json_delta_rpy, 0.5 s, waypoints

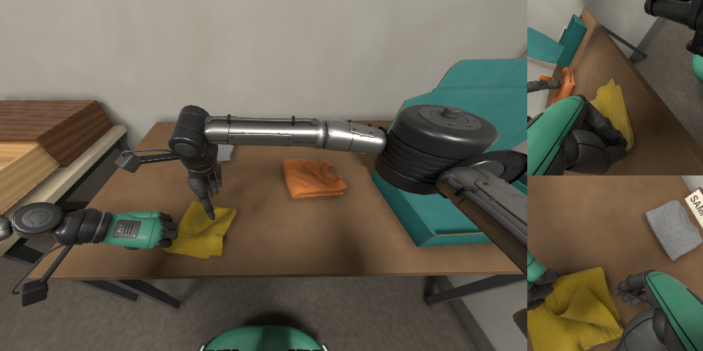R 424 139 87, -31 -13 -94, 86 39 -34, 83, tips 15 -2 125, 21 96 125, 4 95 125, -12 96 122, -28 97 106. L 356 244 16, 32 -8 -94, 2 100 -8, 0, tips 14 -42 124, 21 -50 125, 4 -48 125, -13 -47 122, -28 -49 109. Base. Head 0 35. Camera 163 0 452, 70 0 -71, 0 -100 0

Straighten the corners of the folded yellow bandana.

{"right": {"position": {"x": -5.1, "y": 5.4, "z": -35.0}, "rotation": {"roll": 0.0, "pitch": -0.1, "yaw": 0.0}, "thumb": {"thumb_x": 0.1, "thumb_y": 0.4, "thumb_z": 0.0}, "index": {"index_x": -0.1, "index_y": -0.5, "index_z": -0.1}, "middle": {"middle_x": 0.1, "middle_y": -0.1, "middle_z": 0.0}, "ring": {"ring_x": 0.1, "ring_y": -0.1, "ring_z": 0.0}, "little": {"little_x": 0.0, "little_y": 0.4, "little_z": -0.1}}, "left": {"position": {"x": 0.3, "y": 0.4, "z": -1.5}, "rotation": {"roll": 0.1, "pitch": 0.0, "yaw": 0.0}, "thumb": {"thumb_x": 1.6, "thumb_y": -9.3, "thumb_z": -3.7}, "index": {"index_x": -0.9, "index_y": 7.3, "index_z": -2.5}, "middle": {"middle_x": 0.2, "middle_y": 1.1, "middle_z": -0.3}, "ring": {"ring_x": 0.0, "ring_y": 0.1, "ring_z": 0.0}, "little": {"little_x": 0.1, "little_y": 0.0, "little_z": 0.0}}, "base": {"forward": 0.0, "left": -0.1, "turn_left": 0.0}}
